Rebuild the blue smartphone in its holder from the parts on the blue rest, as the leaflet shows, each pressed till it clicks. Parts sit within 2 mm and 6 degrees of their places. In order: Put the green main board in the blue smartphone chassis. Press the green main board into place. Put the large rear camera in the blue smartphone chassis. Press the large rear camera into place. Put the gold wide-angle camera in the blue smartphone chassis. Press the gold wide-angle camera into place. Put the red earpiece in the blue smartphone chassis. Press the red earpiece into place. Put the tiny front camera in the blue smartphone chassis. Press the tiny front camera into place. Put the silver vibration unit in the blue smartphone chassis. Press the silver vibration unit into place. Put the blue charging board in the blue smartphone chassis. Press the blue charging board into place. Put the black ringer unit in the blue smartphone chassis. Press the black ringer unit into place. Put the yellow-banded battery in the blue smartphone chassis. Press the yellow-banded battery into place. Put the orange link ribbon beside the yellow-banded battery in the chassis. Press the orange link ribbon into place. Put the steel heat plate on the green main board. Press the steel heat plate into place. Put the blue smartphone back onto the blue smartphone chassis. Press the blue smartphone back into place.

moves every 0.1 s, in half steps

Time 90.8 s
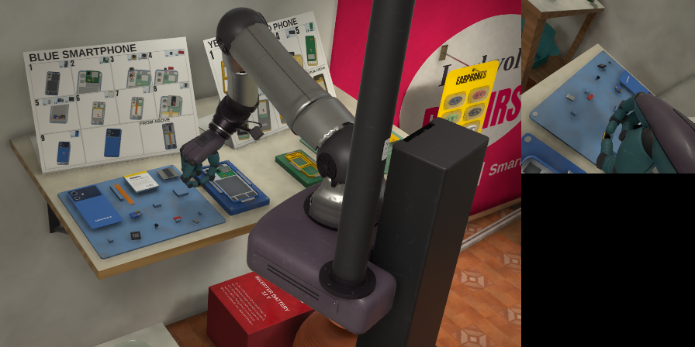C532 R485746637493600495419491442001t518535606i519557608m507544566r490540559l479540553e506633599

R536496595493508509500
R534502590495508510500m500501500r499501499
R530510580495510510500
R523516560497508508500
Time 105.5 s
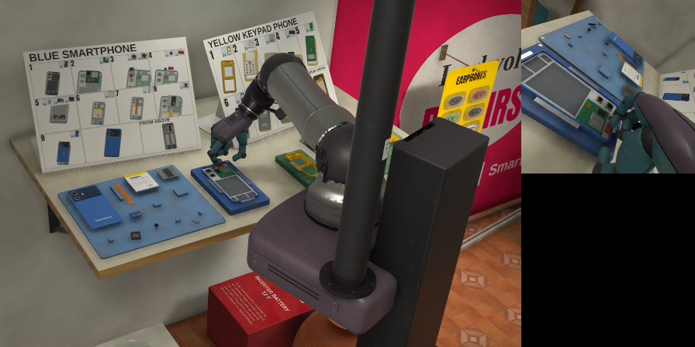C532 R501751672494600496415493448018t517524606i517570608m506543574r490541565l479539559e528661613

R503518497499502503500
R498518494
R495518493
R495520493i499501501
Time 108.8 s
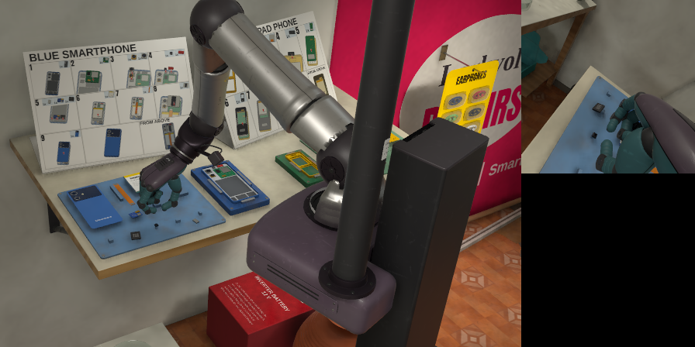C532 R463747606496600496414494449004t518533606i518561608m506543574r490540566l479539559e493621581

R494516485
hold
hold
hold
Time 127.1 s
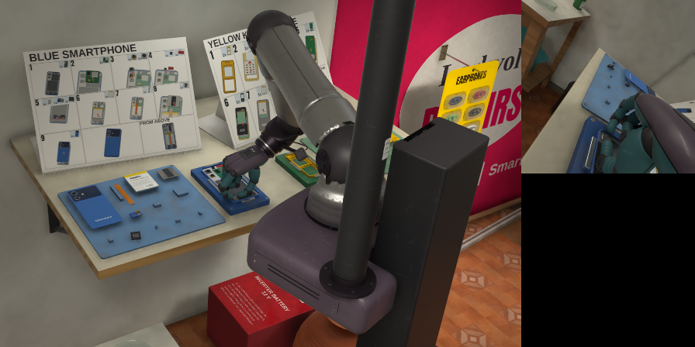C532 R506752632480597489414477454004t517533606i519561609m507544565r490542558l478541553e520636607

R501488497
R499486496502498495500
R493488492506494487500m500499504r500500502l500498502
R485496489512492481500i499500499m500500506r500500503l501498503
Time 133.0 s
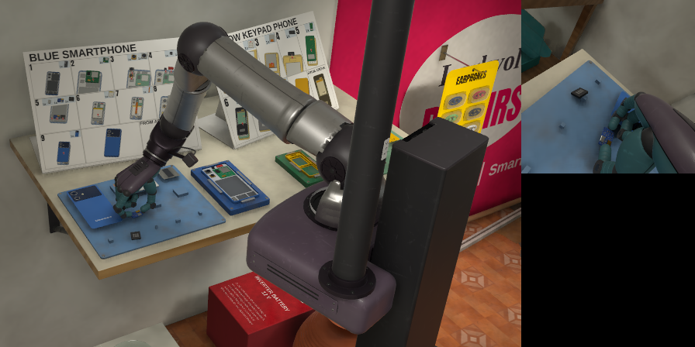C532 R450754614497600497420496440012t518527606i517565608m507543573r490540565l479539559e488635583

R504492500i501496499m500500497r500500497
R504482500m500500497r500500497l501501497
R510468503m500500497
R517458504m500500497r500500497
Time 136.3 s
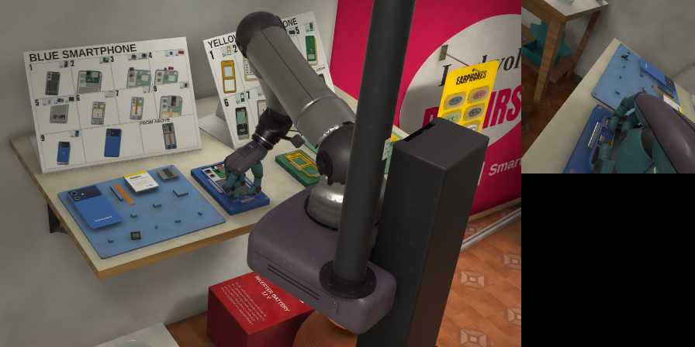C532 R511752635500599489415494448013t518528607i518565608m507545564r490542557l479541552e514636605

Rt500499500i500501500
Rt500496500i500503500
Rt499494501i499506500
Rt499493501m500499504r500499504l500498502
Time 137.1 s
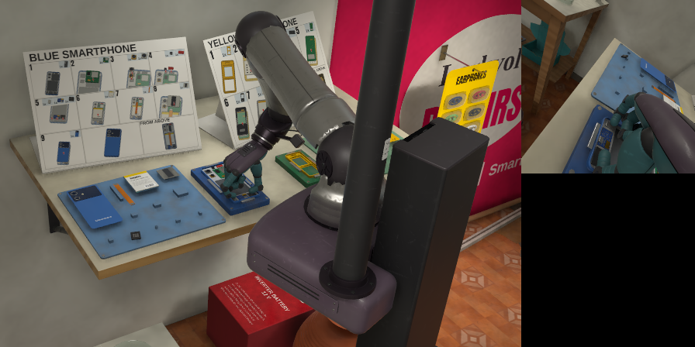C532 R511752635500599489415494448023t516520606i517572607m507544572r490541562l478539557e514636605

R499488496t501498500
R483488483511498500500t500499500r500500502l500500502e477476479
R467496470522498500500t500502500m500500501r500500502
R467506470t500503500
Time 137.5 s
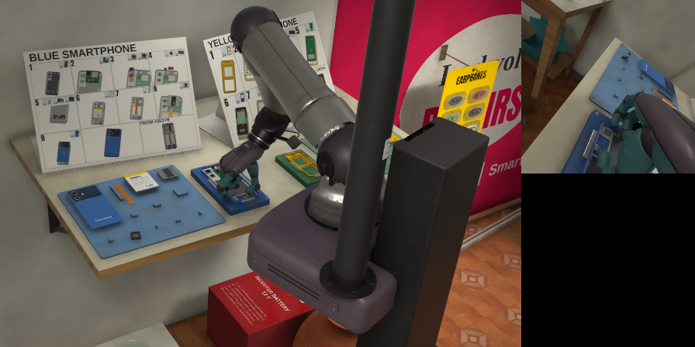C532 R508751633500600496415497447023t516520606i517572607m507544574r490541564l478539559e512633602

R481512479513500499500r500500502
R495518493r500499501
R499518498r500499501
R501520497
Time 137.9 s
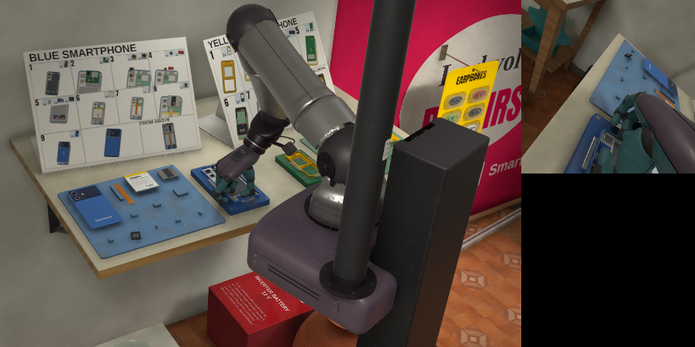C532 R507753632500600500415500447021t517522605i517572607m507544574r490540566l478539560e510631600

R499522498t500500502
hold
R499518496t499499503
R499506496
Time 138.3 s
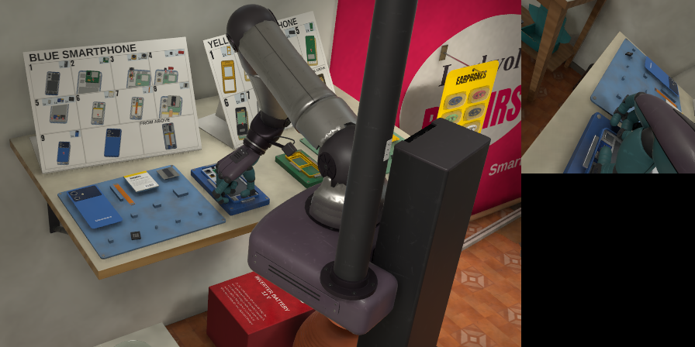C532 R507753632501600501415501448020t517524604i517572607m507544574r490540566l478539560e509632600

R499490496t499498504
R499468496t499497504
R499452498t499498503e499470487
R503456497
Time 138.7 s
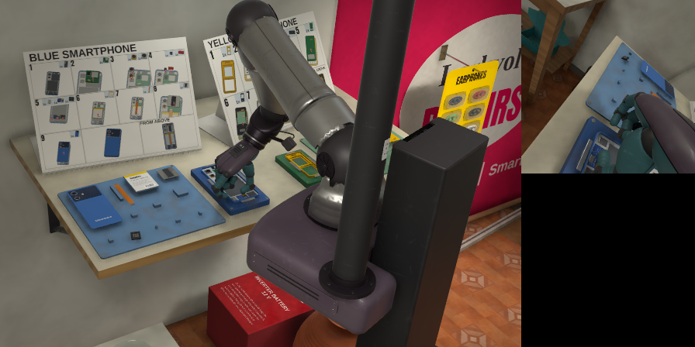C532 R506748632500600500415500447022t516521608i517572607m507544574r490540566l478539560e510629599

R503472497t501501499
hold
hold
hold
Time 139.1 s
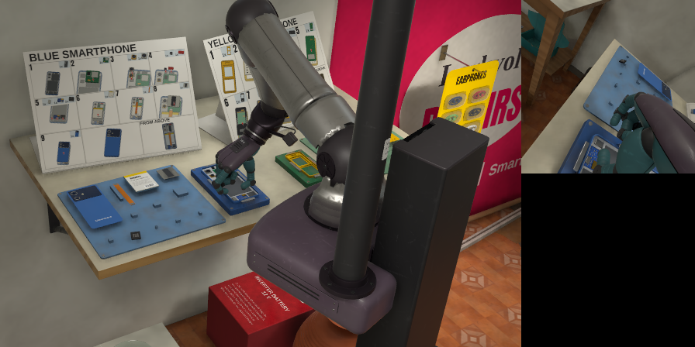C532 R506746632500600499415500447021t517522607i517572607m507544574r490540566l478539560e509627598

R484498485508504505500t500505499i500495500
R465498470518508508500
R439498451524510512500
R425498438526510513500i500497500e477452455
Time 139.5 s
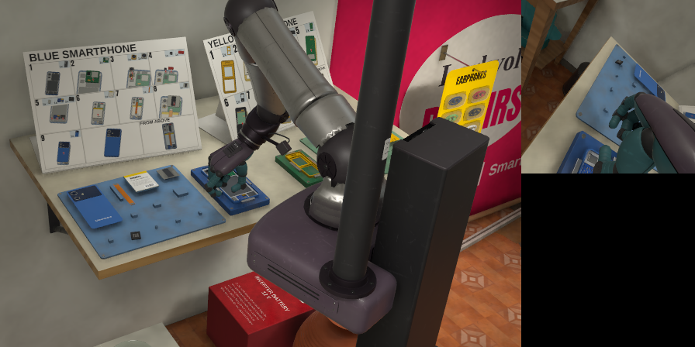C532 R500746627495600509413500451014t517526606i517567607m507544574r490540566l478539560e509622595

R432498445521508511500t500501500
R450498457515506507500i500500501
R466498472510506505500i500497499m500500499r500500499l501500499
R474504471506506504500t500501500i500499500m499500500r500500501l501500500e455508466
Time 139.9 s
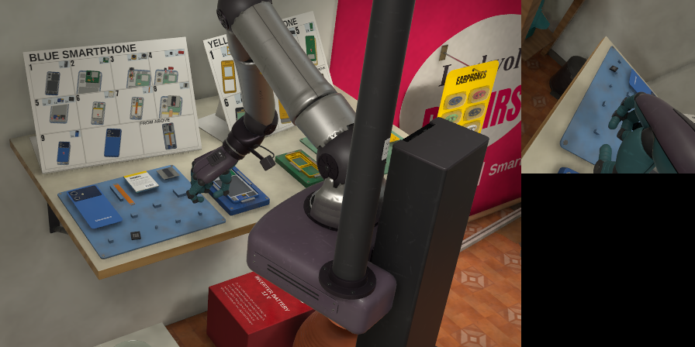C532 R491746621492598518411501454012t517527606i517565607m507544574r490540565l479539559e505617590

R477504472506504504500e387552421
R472498476508502505500i500501500m500500501r500500501e362574394
R464494479512502504500i500501500e375576389
R447492467518506508500e390570373
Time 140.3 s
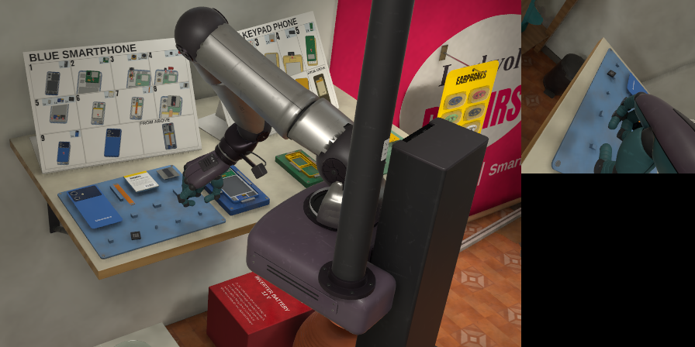C532 R485746617490597523410501456012t517528606i518566608m506544574r490540566l479539560e487626576

R427494449521508511500e398568348
R410496431526510513500e411562328
R401498424529510515500e431556319
R400498422529512515500e450560305
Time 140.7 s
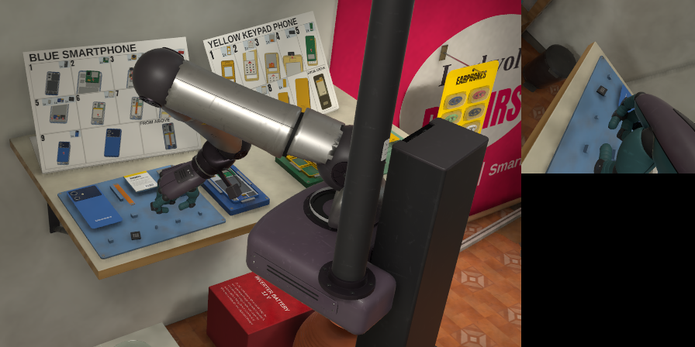C532 R470746607485592537408501462012t517528606i518566608m506544575r490540566l479539560e472636550

R403500424529512515500e468572296
R412504431529512515500e486580300
R424510441529512515500e505586321
R450518459521510511500e512580369
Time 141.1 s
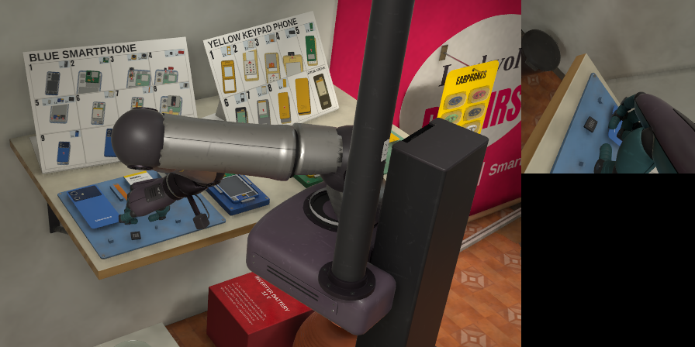C532 R455746597482583552405500468012t517528606i518566608m506544575r490540566l479539560e467648518

R472522476512506508500e511564421
R488516492e507544461
R497510497e503520484
hold
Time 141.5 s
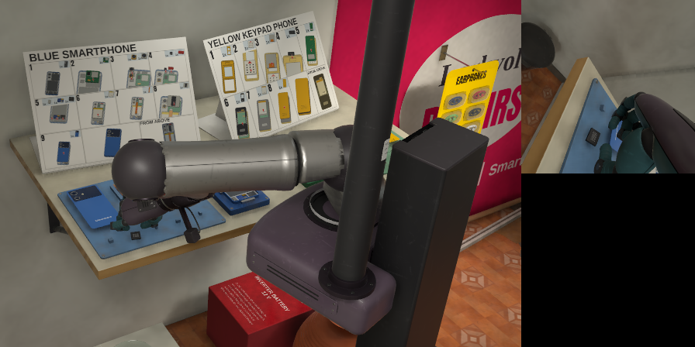C532 R452749595481581555405498470012t517528606i518566608m506544575r490540566l479539560e469656508

hold
hold
hold
R505510502500502500500e494474530
R506518504e490456553
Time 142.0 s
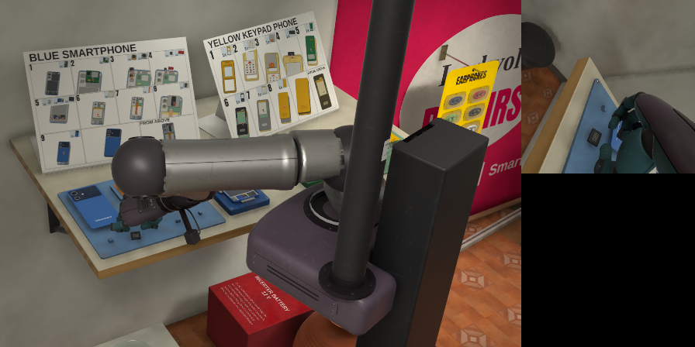C532 R452750595481581556405498470012t517528606i518566608m506544575r490540566l479539560e468655509

R503522503e491460555
R501520504e494482534
R503516501497500499500e497502514
R503510501e498508507
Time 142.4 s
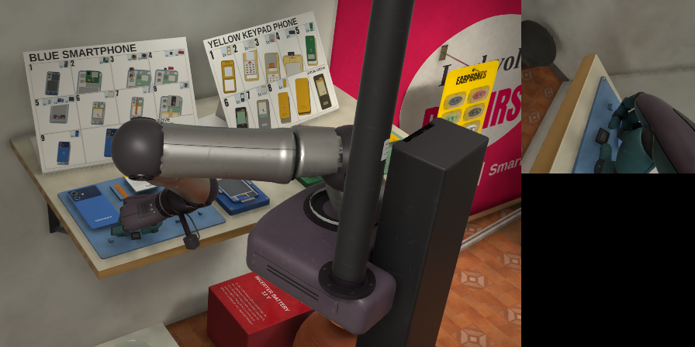C532 R452753595482581555404499471012t517528606i518566608m506544575r490540566l479539560e467651516

R504506500e500508504
R503502501e500500504
hold
hold
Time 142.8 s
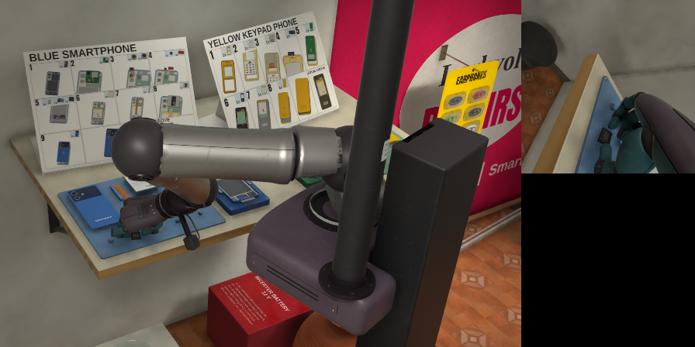C532 R452754596482582555404499471012t517528606i518566608m506544575r490540566l479539560e467652517

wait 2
R504500499t501505500i501495500
R504502499
Ri500495500
Rt500499500i500499500
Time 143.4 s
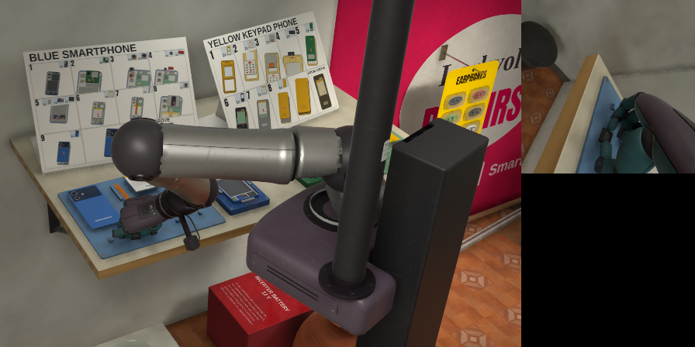C532 R453754595482582555404499471007t517531607i518563608m506544575r490540566l479539560e467652517

Rt500500499i500497499m500500499r500500498l500500499
Rt500502498i501496498m500500497r500500497l500500497
R504492500
R504484500t501504498i501496498m500500497r500500497
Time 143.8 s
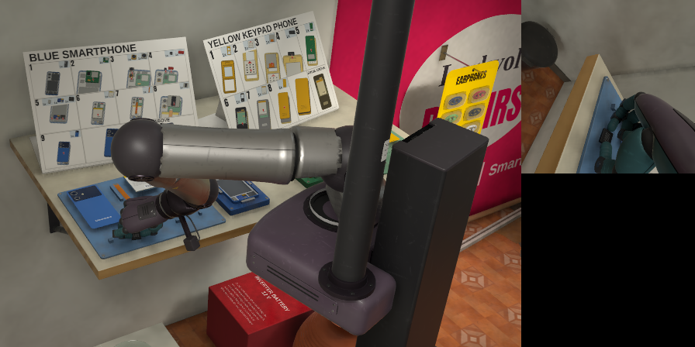C532 R453754595482582555404499471008t518530606i518562608m507544572r490540564l479539557e467652517

R509472501501500502500m500500497r500500497l500500498e503494480
R515460505m500500497l501500498e505506468
R533456520495498498500m500500497r500500497l501501498e502522482
R555460537486494492500t499503499i500495498m500500497r500500497l500501498e494526519
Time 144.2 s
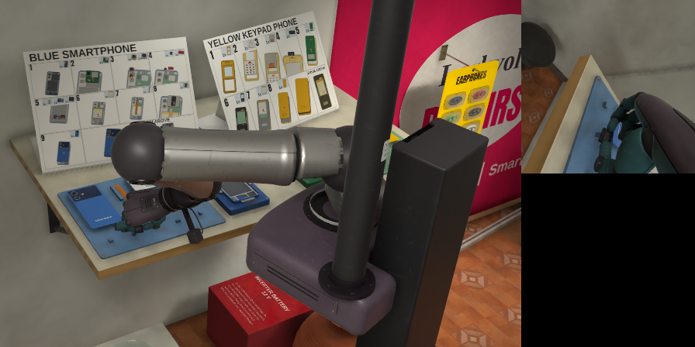C532 R455749596482582554404498470007t518531606i518562608m507544569r491540561l479540555e468652513

R577472556481492488500
R594484567477490485500m500500497r499501498l500501498
R602492572477490485500
R607496573477488485500
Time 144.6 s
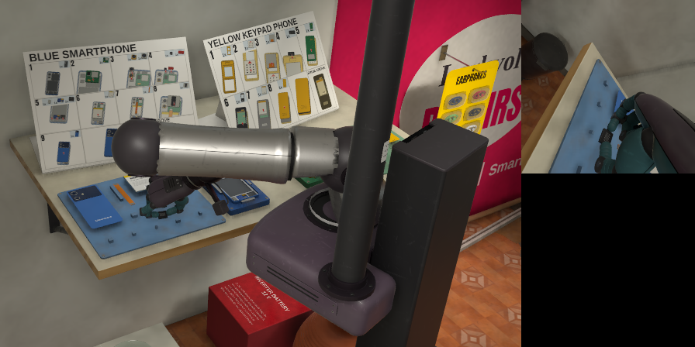C532 R468746606486589544406502466008t517530607i518562608m507544565r490541558l479541553e466656528

R607498573477488485500t500504498m500501499r500502499e507530638
R607498575475490486500e518538637
R607498575475490486500
R606498576477490485500e536522636
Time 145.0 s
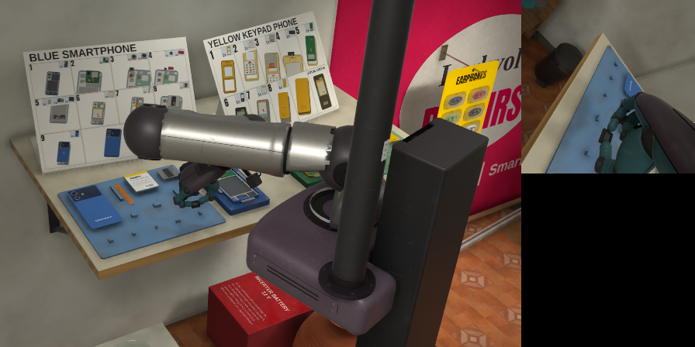C532 R486745617491595530409504459008t517531607i518562608m507545564r490542557l479541552e468661550

R607500573477490485500
R607500573477490485500
R607498573477490485500e561526622
R602500572478490487500e567528614
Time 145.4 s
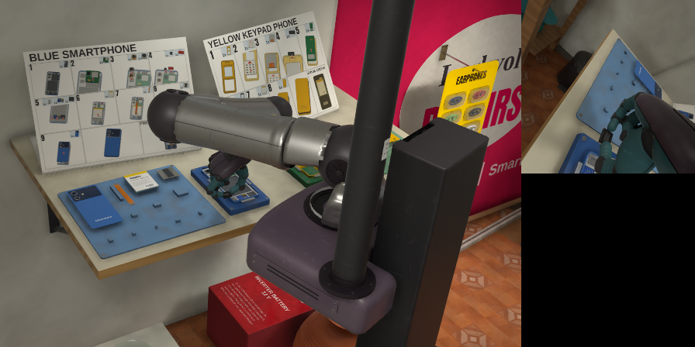C532 R504746628497598517412505453008t517531607i518562608m507545564r490542557l479541552e477664571

R588506563477490485500e565520599
R570514550480490486500e559504582
R546518532486492490500
R525518516
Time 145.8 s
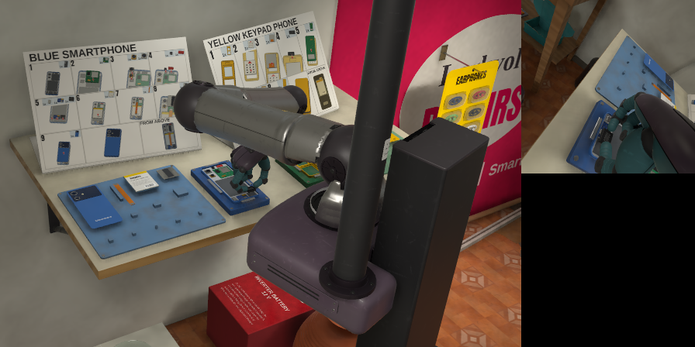C532 R517748637503600505415506448008t517531607i518562608m507545564r490542557l479541552e487666586

R510512505
hold
hold
R502500499
hold
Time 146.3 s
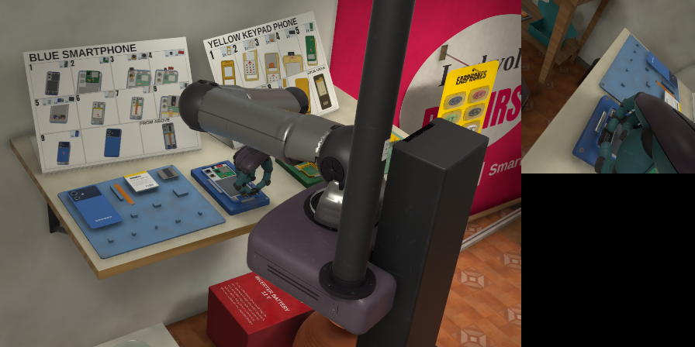C532 R518749638504600504416506447008t517531607i518562608m507545564r490542557l479541552e488667588

hold
R497504503499500498500
R494510507499498496500
R494514507
R498512505
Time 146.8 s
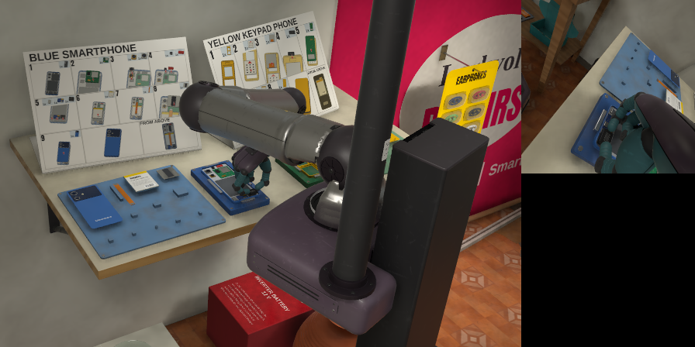C532 R517751639506600503416506446008t517531607i518562608m507545564r490542557l479541552e489668588

R501508502
hold
hold
hold
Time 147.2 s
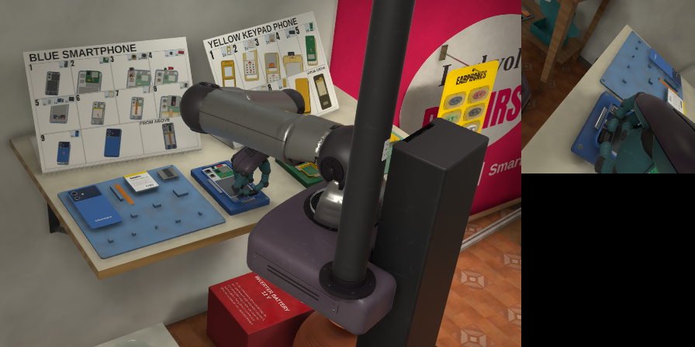C532 R517752639506600503416507446008t517531607i518562608m507545564r490542557l479541552e489668588

Rt500502499i500498499
Rt500500501i500499500
Rt500498500i500502500
Rt500495500i500505500
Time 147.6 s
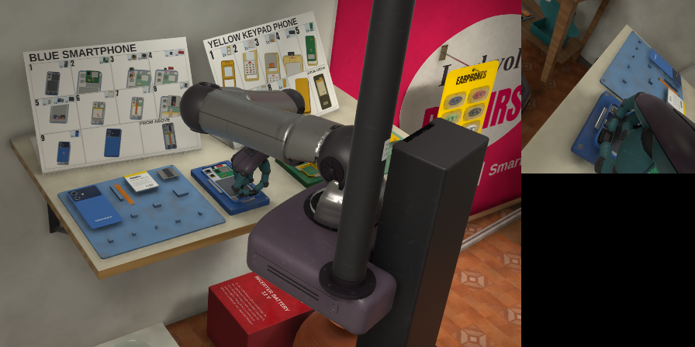C532 R517752639506600503416507446009t517530607i518563608m507545564r490542557l479541552e489668588

Rt499493500i499507500m500499502r500500502l500499502
Rt499494500m500499505l500500503
Rt499495500i499504500m500500506r500497504l500500503
Rt500499500m500500506r500497504l500500503
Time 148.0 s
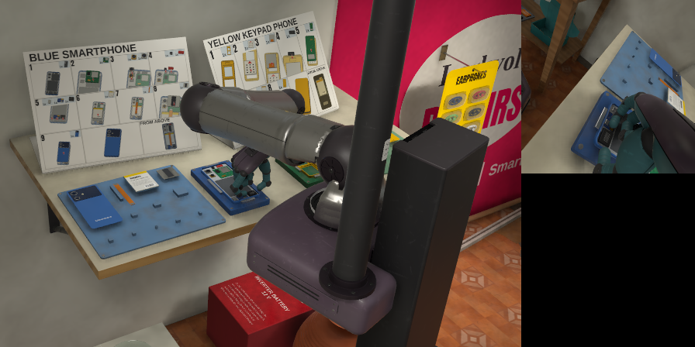C532 R517752639506600503416507446019t517523607i517569608m507544569r490541561l478541555e489668588

R501496497t501501500m500500505r500498504l500499502
R501488497l500500502
R507484502497502503500t500502500m500500502r500500502l500500502
R517488506492502512500i500499500r500500502e531478535
